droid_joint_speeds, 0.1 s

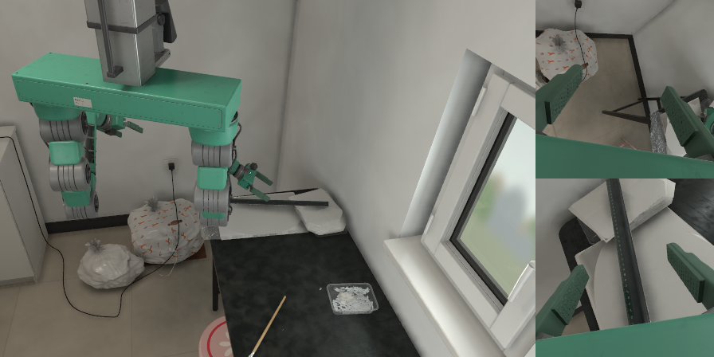R joints -10 -13 31 72 82 119 54, 429 -365 109, 4 -85 -53, -100 -5 0, 104. L joints 20 -23 26 122 67 -107 -152, 452 264 283, 66 -34 -67, -7 -92 39, 104. Torso joints 343. Base. Camera -1040 -526 1264, 80 9 -59, 17 -98 8

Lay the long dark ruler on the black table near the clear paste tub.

[0.21, 0.12, -0.21, -0.17, 0.23, -0.44, 0.33, 0.36, 0.00, -0.01, 0.00, 0.01, 0.00, 0.00, 0.00, 0.00, 0.000, 0.000, 0.000, 0.00]
